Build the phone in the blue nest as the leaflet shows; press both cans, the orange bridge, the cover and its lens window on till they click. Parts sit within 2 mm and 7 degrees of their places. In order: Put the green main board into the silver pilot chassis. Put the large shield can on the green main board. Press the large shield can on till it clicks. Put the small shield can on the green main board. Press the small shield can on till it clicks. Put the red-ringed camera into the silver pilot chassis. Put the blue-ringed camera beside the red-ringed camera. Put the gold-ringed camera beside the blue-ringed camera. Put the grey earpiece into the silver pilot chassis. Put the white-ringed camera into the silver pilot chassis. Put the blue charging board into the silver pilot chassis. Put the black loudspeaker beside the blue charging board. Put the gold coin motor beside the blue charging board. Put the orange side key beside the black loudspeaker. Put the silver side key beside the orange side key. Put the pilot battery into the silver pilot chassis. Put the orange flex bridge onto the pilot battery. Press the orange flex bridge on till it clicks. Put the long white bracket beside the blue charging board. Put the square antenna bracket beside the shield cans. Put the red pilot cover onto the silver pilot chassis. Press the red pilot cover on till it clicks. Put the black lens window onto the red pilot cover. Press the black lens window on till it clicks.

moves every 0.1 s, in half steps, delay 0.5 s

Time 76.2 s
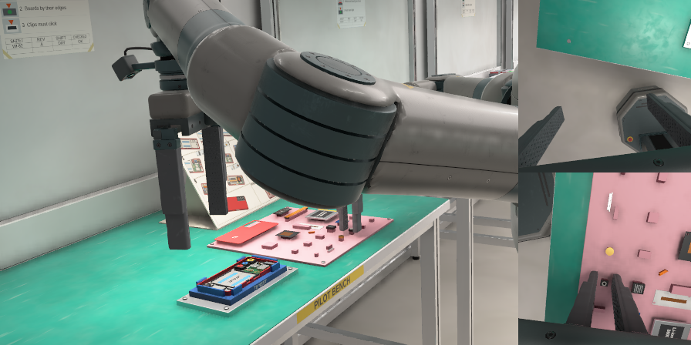C512 R547612611500600500417500556022e615544662 L482556450500600500526500597128e514515376

hold
R502498499500500500497
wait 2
R500488500
R499470498
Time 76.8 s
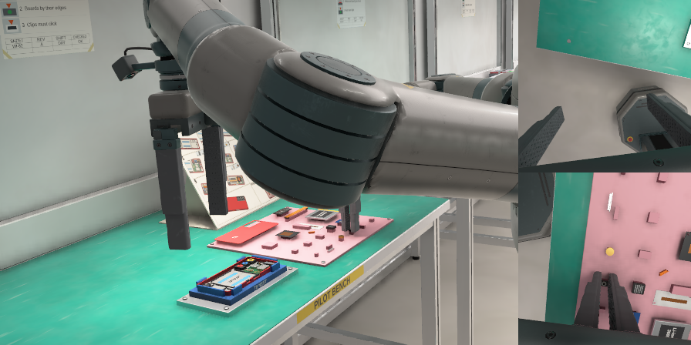C512 R547612611500600500417500556011e615544662 L482556450500600500526500597128e514515376

R485450484
R463438460
R436444436e390480477
R416462416
R406482404
R402494399500502500500
R399498399
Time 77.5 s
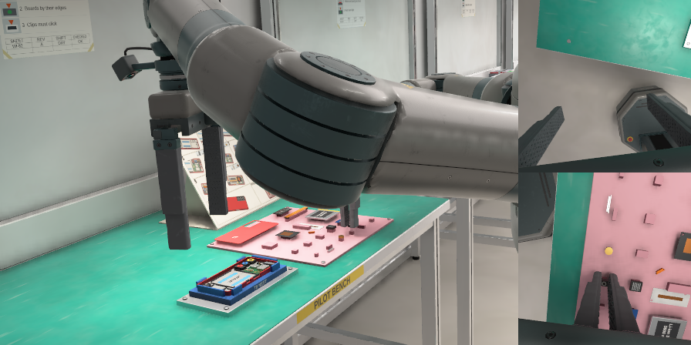C512 R546608610500600499417500556011e614543661 L482556450500600500526500597128e514515376

R398498397
R398498397e369496422
R398498397
R400500400
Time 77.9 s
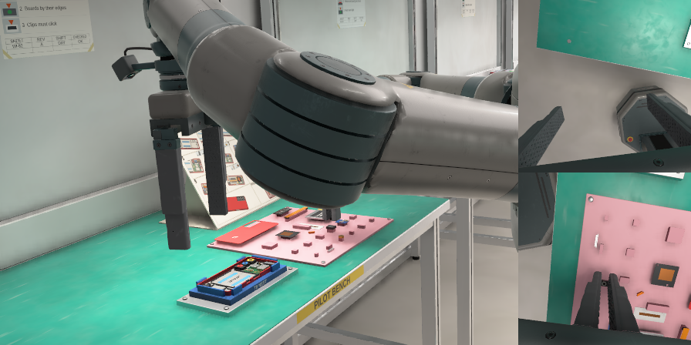C512 R533601598500600500417501556011e594541657 L481556450500600500526500597128e514515376

R406506404
R420516418
R443528441
R467528468
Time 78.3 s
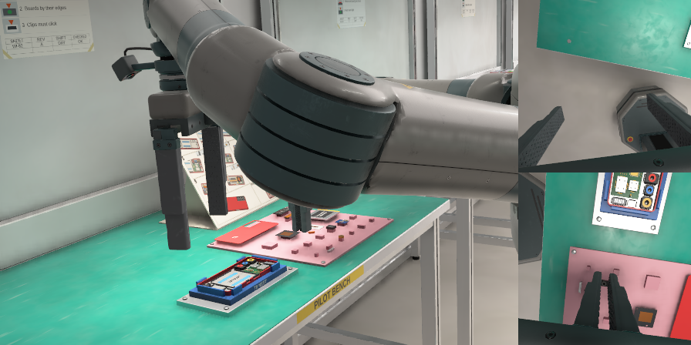C512 R516601581501600500417501556011e570542645 L481556450500600500526500597128e514515376

R487518487
hold
hold
R503500500
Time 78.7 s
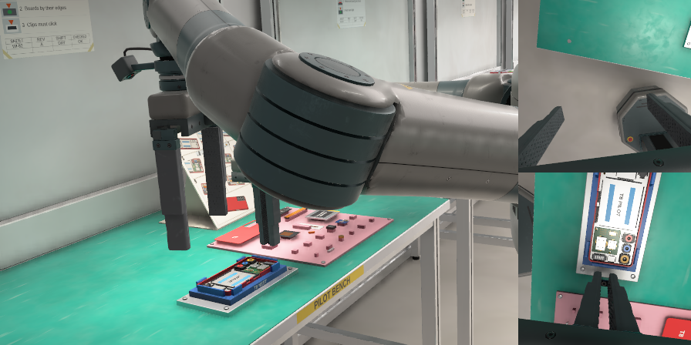C512 R499602565501600500417501556011e552541631 L481556449500600500526500597128e515515376

hold
hold
hold
R502498503
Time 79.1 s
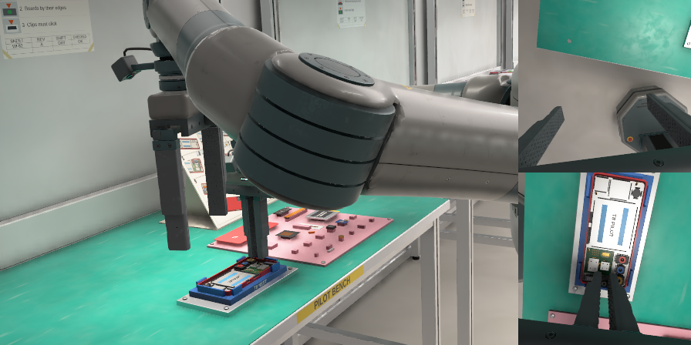C512 R495606561500600500417501557011e548544627 L481556449500600500526500597128e515515376

hold
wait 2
R503504500
R503510500500502500500
R503512500
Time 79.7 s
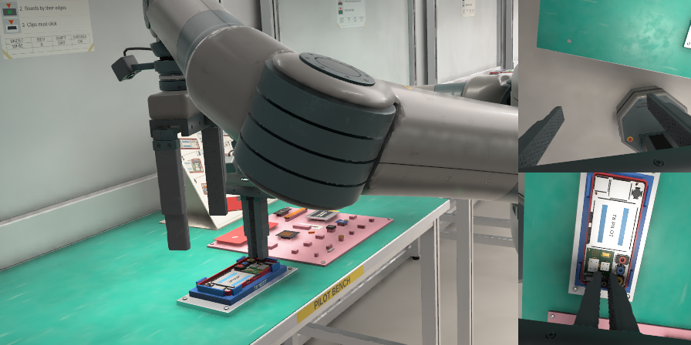C512 R495606561500600500417500556011e549544627 L481556449500600500526500597128e515515376

R503510500
R501506502
hold
hold
hold
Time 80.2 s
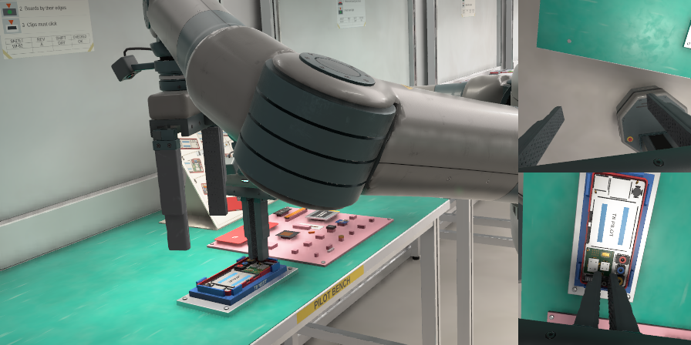C512 R495607561500600500418500557011e549544627 L481556449500600500526500597128e515515376

R503498500500500500504
hold
hold
hold
hold
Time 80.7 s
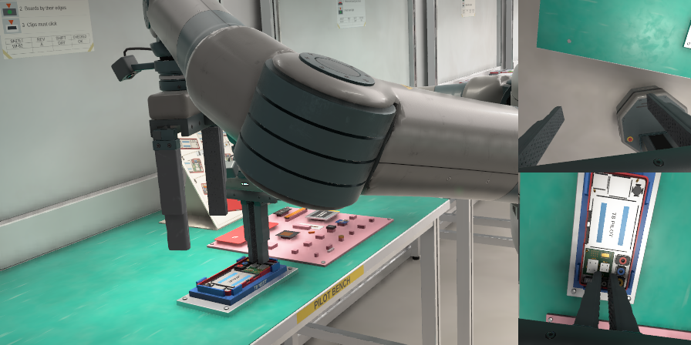C512 R495608561500600500418500557011e549545627 L481556449500600500526500597128e515515376

R503488500
R502478503
R514464517
R527458537
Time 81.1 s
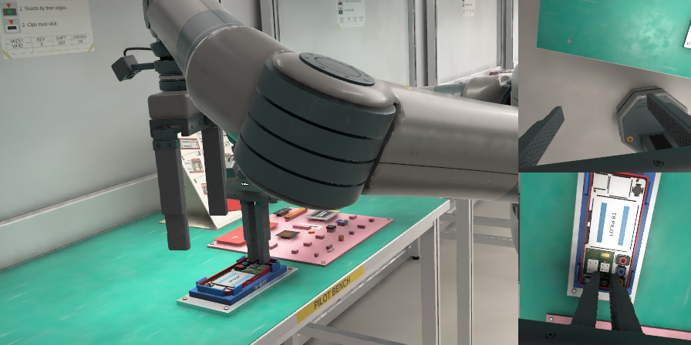C512 R495608561500600500418501557015e549545627 L481556449500600500526500597128e515515376

R548466567
R565476591e576484573
R577490607500502500500
R581496612500502500523
R582498613
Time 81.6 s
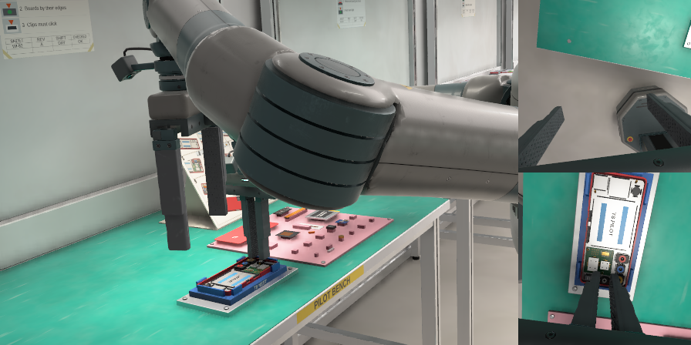C512 R495606561500600500418500557015e549544627 L481556449500600500526500597128e515515376

R582498613
R582498613
R582498613502502499500e622498557
R581498612e625494551
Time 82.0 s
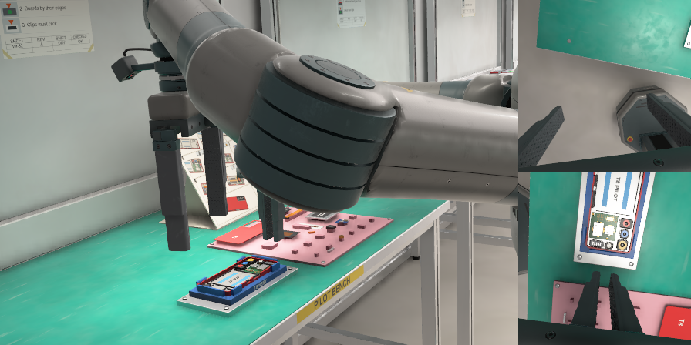C512 R505601575500600500418500557015e561541638 L481556449500600500526500597128e515515376

R583498611
R581500612
R581500612502502499500
R577508607
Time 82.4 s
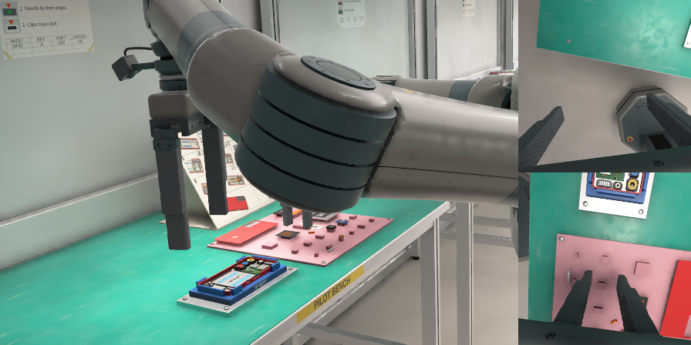C512 R518601594499600500418500558038e581542651 L482556450500600500526500597128e515515376

R571520597
R553532570500502500500
R532538544
R515530519
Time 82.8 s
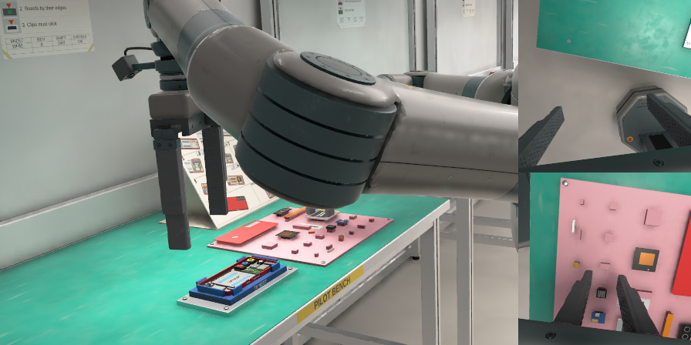C512 R532601613500600500419500559038e603541659 L482556450500600500526500597128e515515376

hold
hold
hold
hold
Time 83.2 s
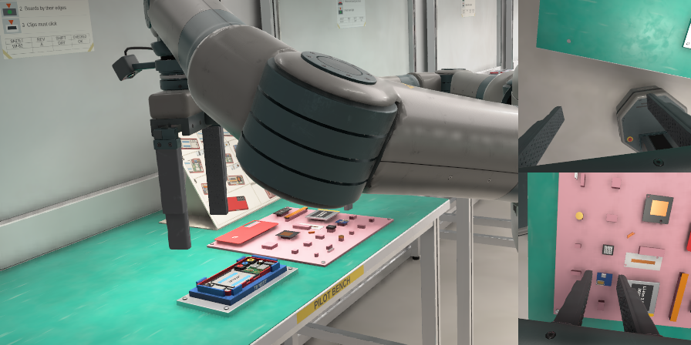C512 R543604629500600500420500559038e622541662 L482556450500600500526500597128e514515376

hold
hold
R499498496
hold
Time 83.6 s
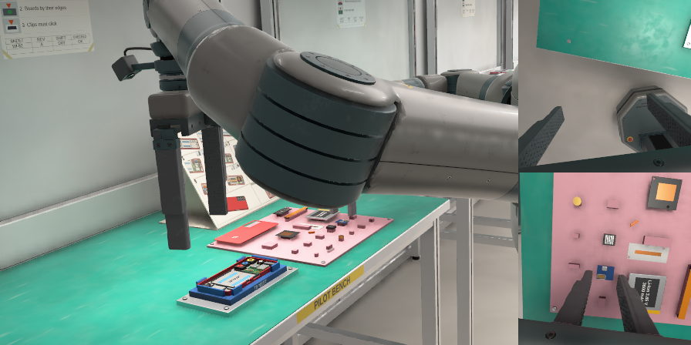C512 R545608632500600500420500560038e625542662 L481556450500600500526500597128e514515376

hold
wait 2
R502506499500498500500
R502514499500496500500
R501522502500494500500
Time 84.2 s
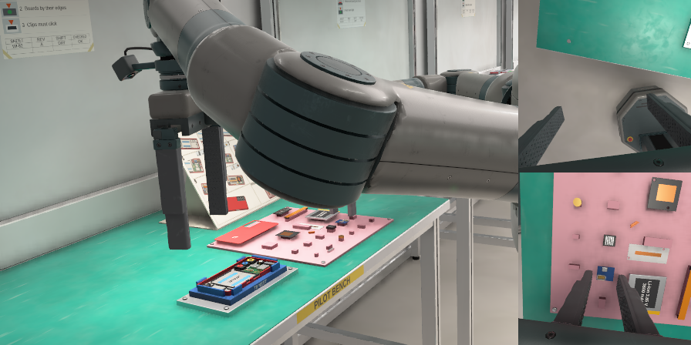C512 R545608632500600500420500560038e624542662 L482556450500600500526500597128e514515376

R501522502500494500500
R500518500
R502512499
hold
hold
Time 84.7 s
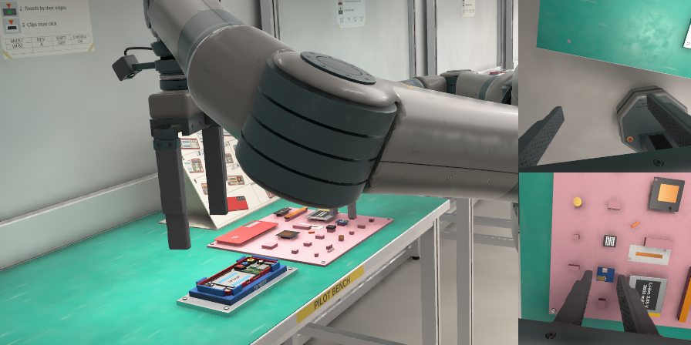C512 R545609631500600500419500559038e624543662 L482556450500600500526500597128e514515376

hold
hold
R502498499500500500487
hold
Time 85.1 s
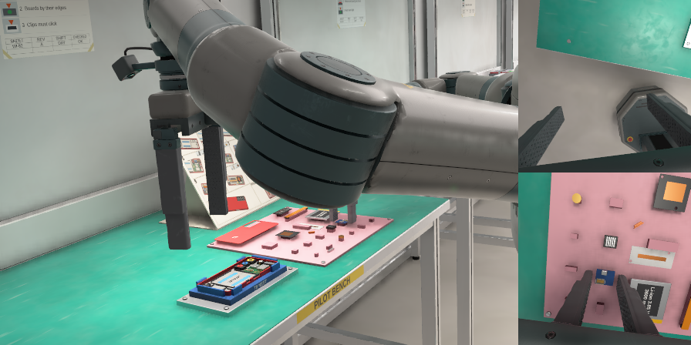C512 R545613632500600500418500557038e624544662 L482556450500600500526500597128e514515376

hold
R502498499500500500496
R500488497
R500468497
R489448483
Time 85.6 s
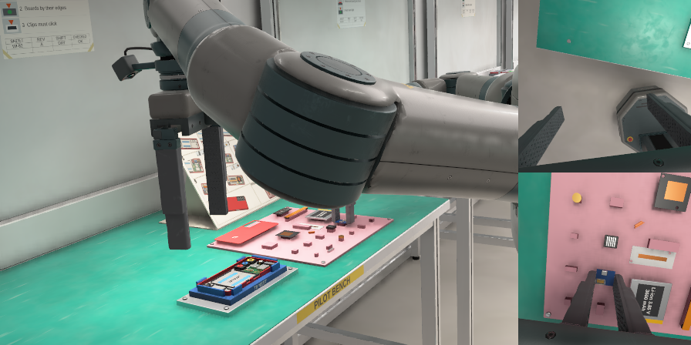C512 R545613632500600500418500557027e624544662 L482556450500600500526500597128e514515376

R474432457e446482497
R453436428e411482491
R434456404e386488485
R425478389e369498476
R420492383e363504468
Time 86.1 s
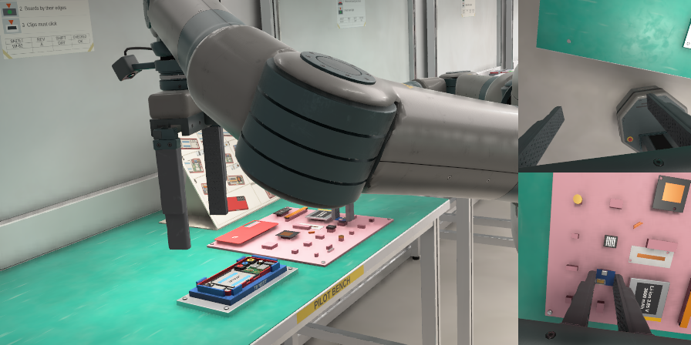C512 R545610632500600500418500557027e624543662 L482556450500600500526500597128e514515376

R420498380e361502460
R420498380
R420498380
R418498381
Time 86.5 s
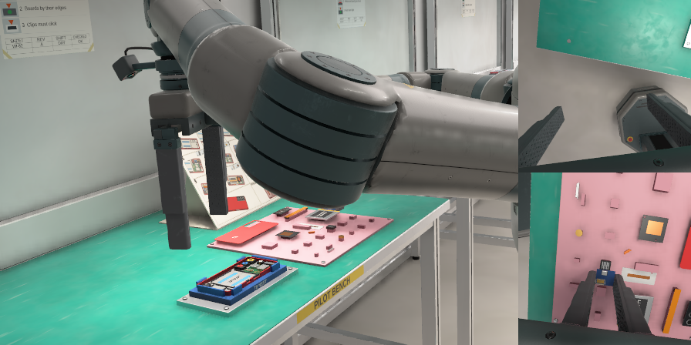C512 R536601620500600500418500557027e613541661 L482556450500600500526500597128e514515376

R418500381
R418500381
R420498380e380496414
R420498380
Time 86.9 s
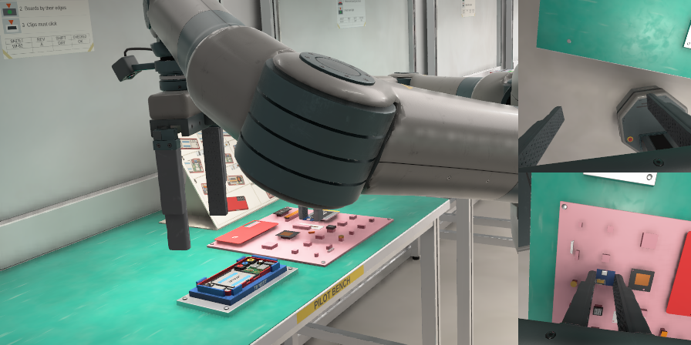C512 R522601600501600500418500557027e590541655 L481556450500600500526500597128e514515376

R420498383
R420496383
R420496383
R420498383
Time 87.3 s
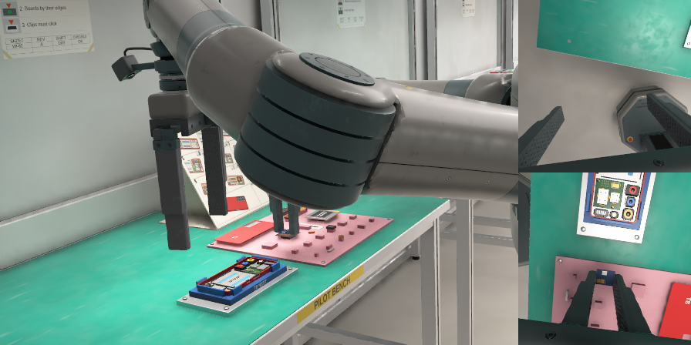C512 R508601580501600500418501557027e568542644 L481556450500600500526500597128e514515376

R421502384
R423510387e429500385
R437520407
R456532435
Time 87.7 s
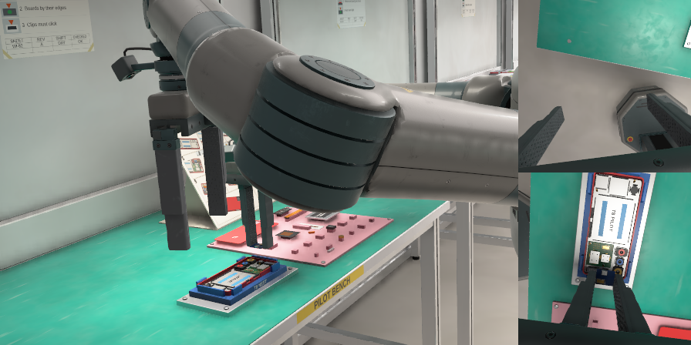C512 R494601560501600500418501557027e549541628 L481556449500600500526500597128e515515376

R477532467
hold
R499508498
hold
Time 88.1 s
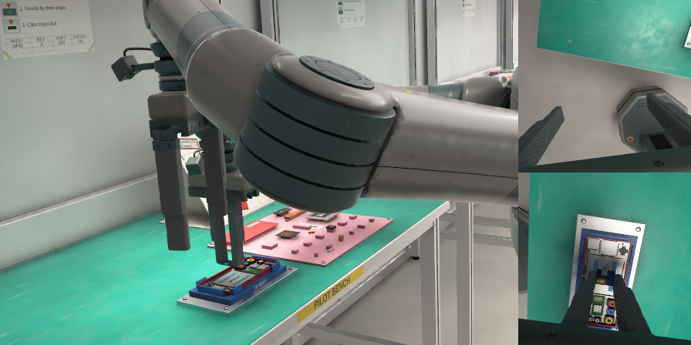C512 R481602540501600500418501557027e535541608 L481556449500600500526500597128e515515376

hold
hold
hold
hold
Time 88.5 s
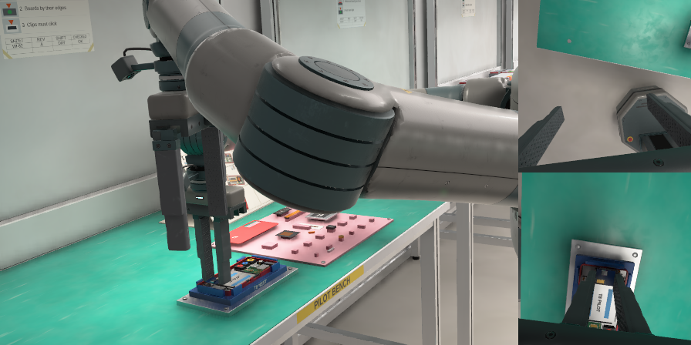C512 R476607534500600500418500557027e531543599 L481556449500600500526500597128e514515376

R504498502
R505498503
hold
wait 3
R501502502500498500500
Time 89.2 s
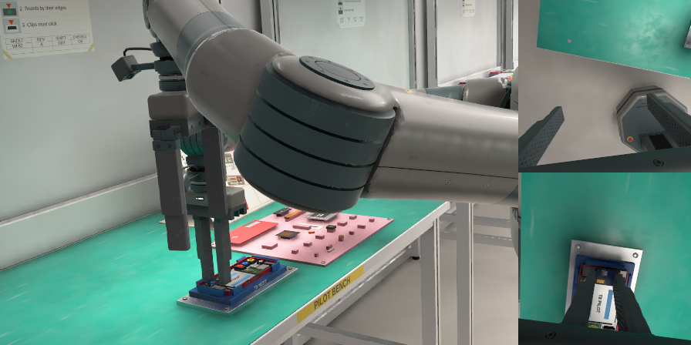C512 R476607534500600500418500557027e531543600 L481556449500600500526500597128e515515376

R501508502
R501510502
R504510502
hold
hold
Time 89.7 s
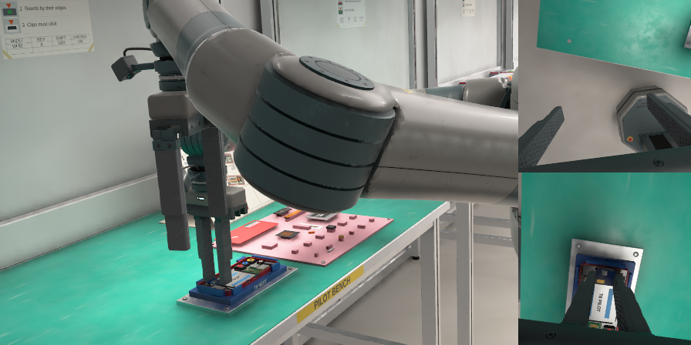C512 R476607534500600500418500557027e531543600 L481556449500600500526500597128e515515376

R501500502
hold
hold
hold
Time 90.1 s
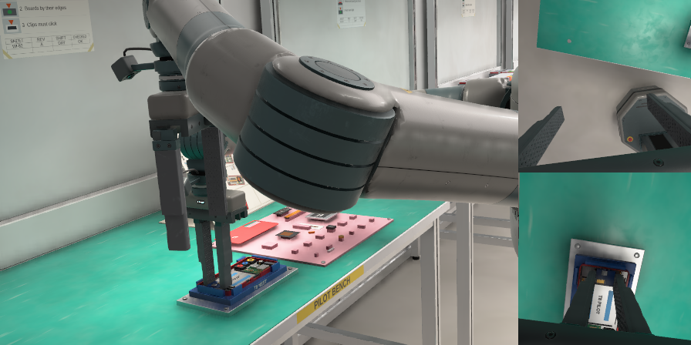C512 R476609534500600500417500556027e531544600 L481556449500600500526500597128e515515376

R501498502500500500510
R501498502500500500504
R503496500
R503484500
R504472502
R511460514
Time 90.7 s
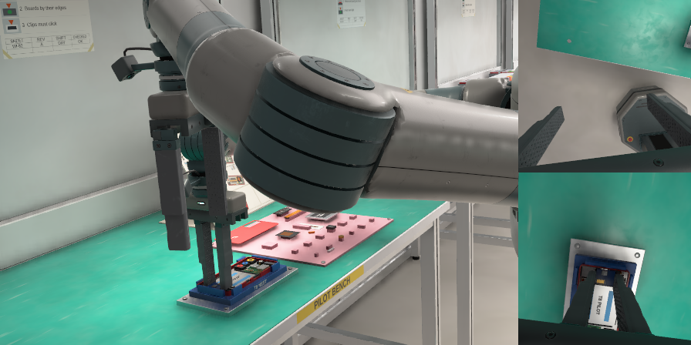C512 R476609534500600500417500556032e531545600 L481556449500600500526500597128e515515376

R524456530500502500500
R541464555500516500500
R555476576500530500500
R566488593500542500500
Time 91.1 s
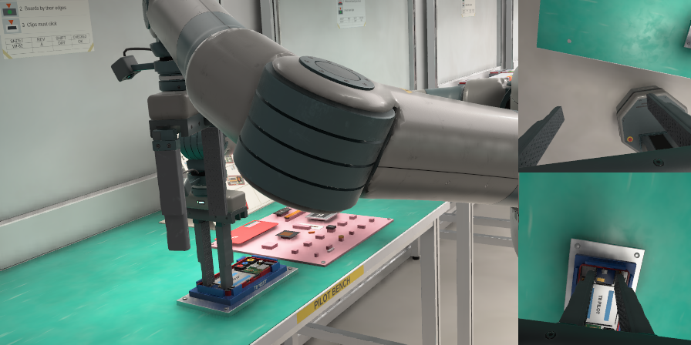C512 R476608534500600500417500556031e531544600 L481556449500600500526500597128e515515376

R571494599500548500496e561498597
R571498599500550500500
R571498599499550498500
R573498598499548498500
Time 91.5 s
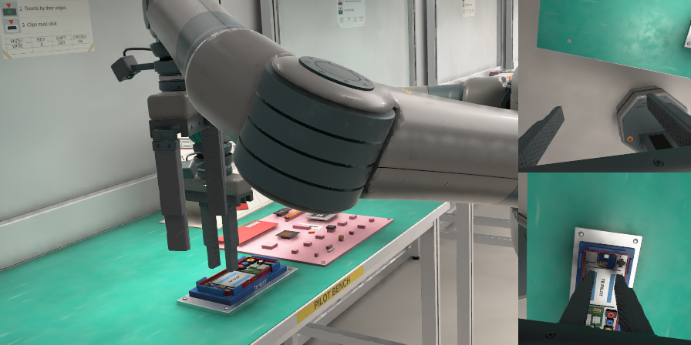C512 R480602540500600500420500560031e533541604 L481556449500600500526500597128e515515376

R572498601500548497500
R572498601502548499500
R572498601502550499500
R573500598500550500500e593498572
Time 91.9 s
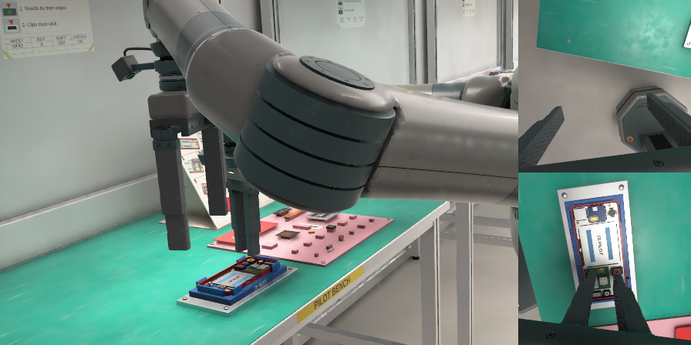C512 R492601556499600500439499579027e543541621 L481556449500600500526500597128e515515376

R573500598499548498500e597496568
R573500598499548498500
R571498599500548497500
R571498599502548499500
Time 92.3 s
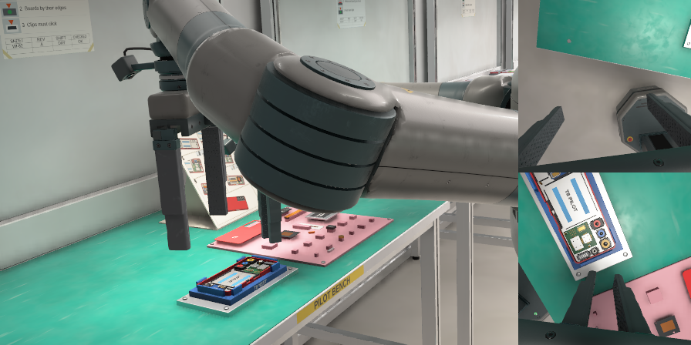C512 R503601573500600500464500593027e557541635 L481556449500600500526500597128e515515376

R571498599502548499500
R573498598500548500500
R573502598500550500500
R566510590500550500500
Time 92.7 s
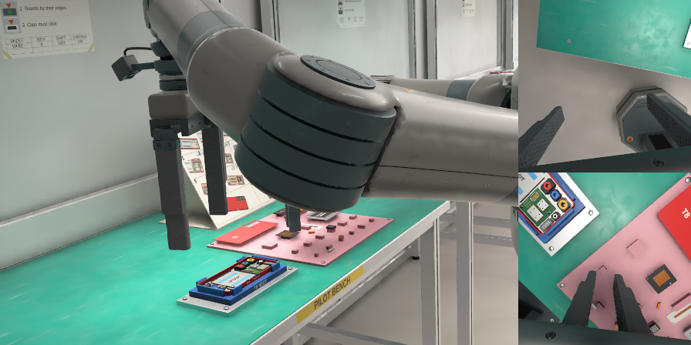C512 R515601590500600499492500600027e574541648 L482556450500600500526500597128e515515376

R558522579502550499500
R541530555502548499500
R525534531502546499500
R511526514500532500500
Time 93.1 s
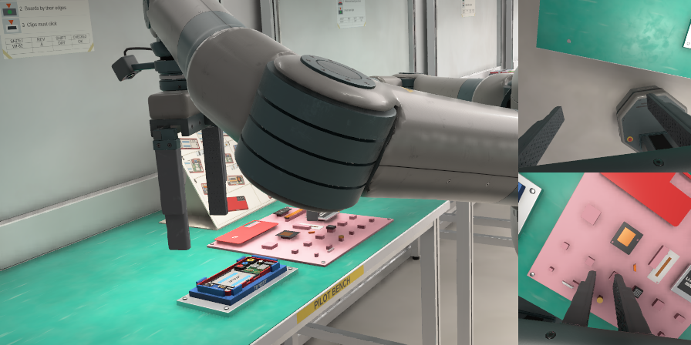C512 R527601606500600500520500598027e593541656 L481556450500600500526500597128e515515376

hold
R503502500500506500500
R502498499
hold
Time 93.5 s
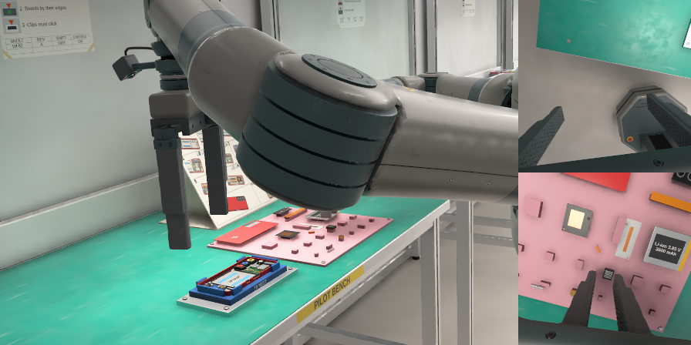C512 R536605619500600500548500588027e609543661 L482556450500600500526500597128e514515376

hold
hold
hold
R499498496
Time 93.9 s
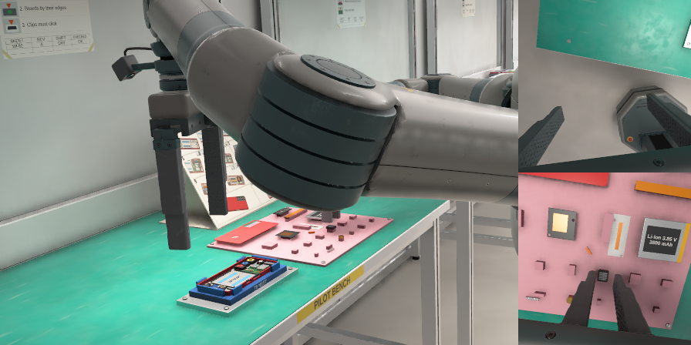C512 R537608620500600500557500582027e611544661 L482556450500600500526500597128e514515376

Re492492499
hold
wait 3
R502512499
R502524499
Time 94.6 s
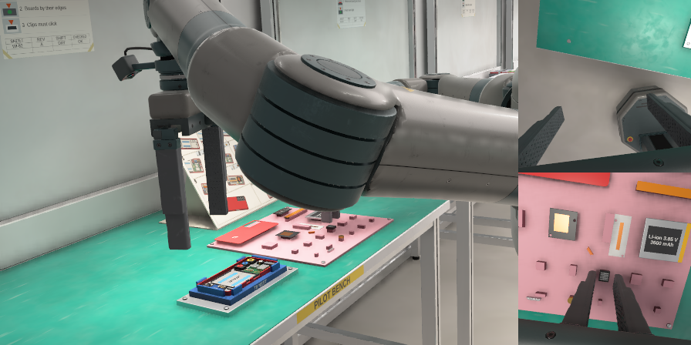C512 R536608620500600500557500582027e611544661 L482556450500600500526500597128e514515376

R502526499
R502518499
hold
hold
hold
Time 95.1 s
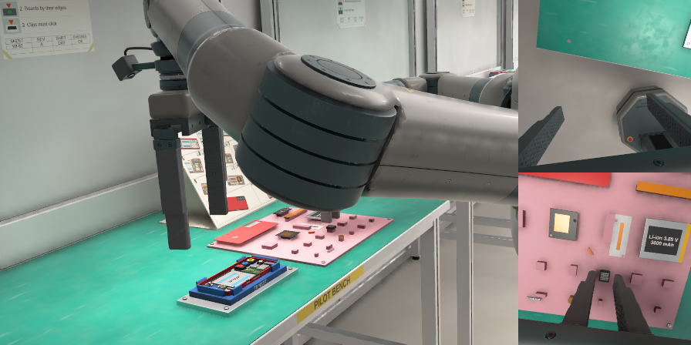C512 R536608620500600500557500582027e611543661 L482556450500600500526500597128e514515376

hold
R503498500500500500487
hold
hold
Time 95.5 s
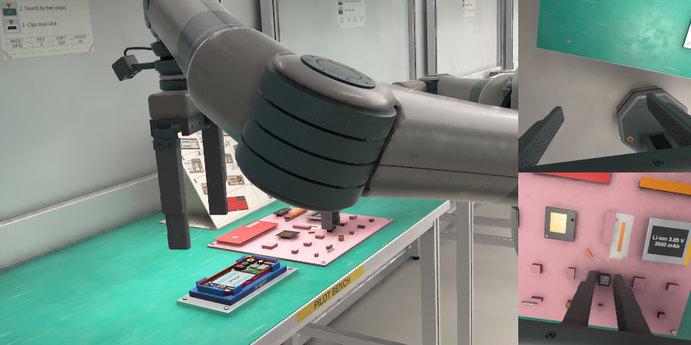C512 R536612620500600500557500582027e611544661 L481556450500600500526500597128e514515376

R502498499500500500496
hold
hold
R500488497
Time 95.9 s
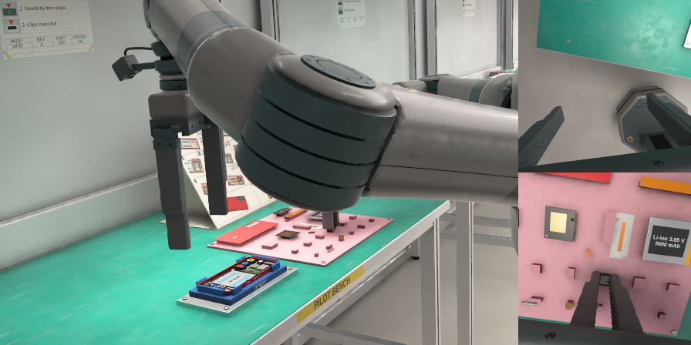C512 R537612620500600500557500582016e611544661 L482556450500600500526500597128e514515376

R499470496
R489452480
R475438456
R456444425
R442462401
R432482385
R428494381e370498452
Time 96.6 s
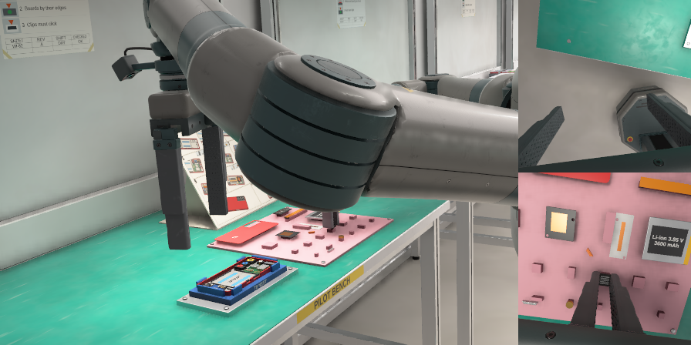C512 R536610619500600500557500582016e611544661 L482556450500600500526500597128e514515376

R429496378e371498444
R429498378e372494435
R429498378
R429498378
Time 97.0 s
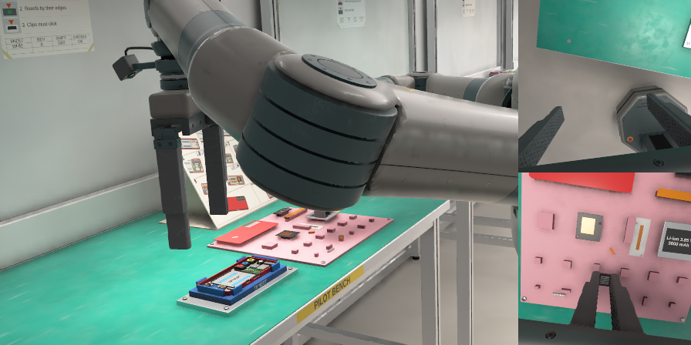C512 R530602609500600500557500582016e599541658 L482556450500600500526500597128e514515376

R427498379
R428498381
R430498379
R430498379
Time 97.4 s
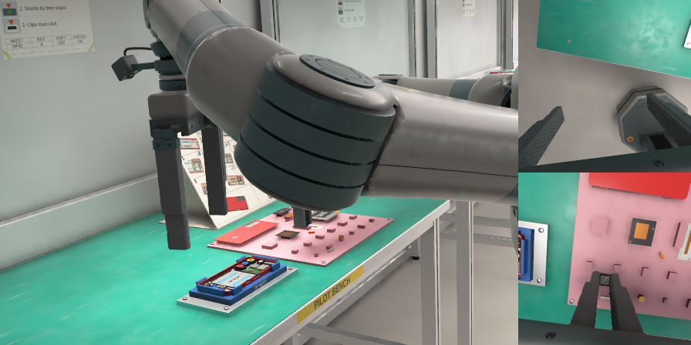C512 R518601589501600500557499582016e577541649 L481556450500600500526500597128e514515376

R429498378e408498394
R427498379e415496389
R430500382e423496387
R433504387e432500388
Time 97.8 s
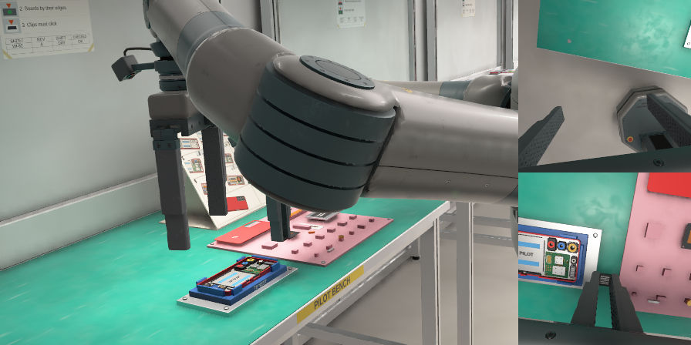C512 R505601569501600500557499582016e557541635 L481556449500600500526500597128e514515376

R443512405e446504403
R458520431
R476522460
R491516482
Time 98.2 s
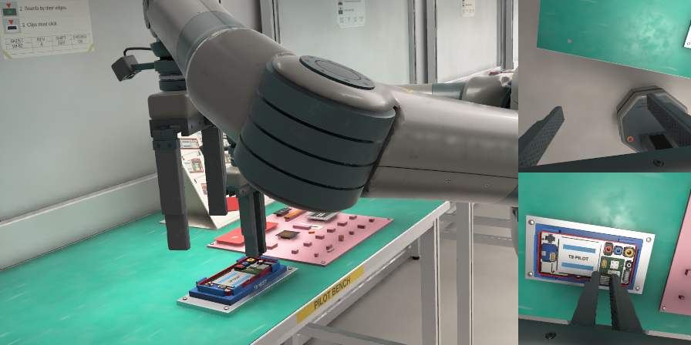C512 R493601548501600500557499582016e541540618 L481556449500600500526500597128e515515376

hold
hold
hold
hold
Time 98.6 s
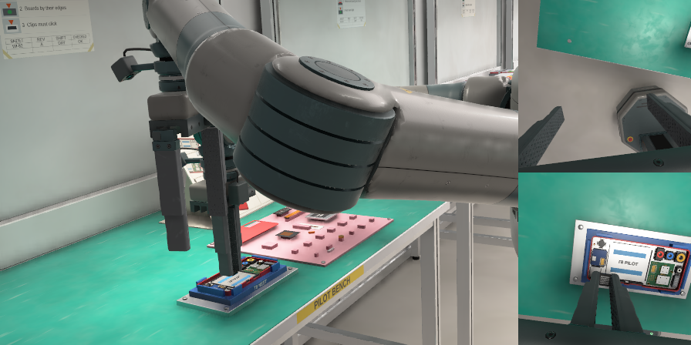C512 R482603531501600500557499582016e531540600 L481556449500600500526500597128e515515376

hold
R502498503
hold
hold
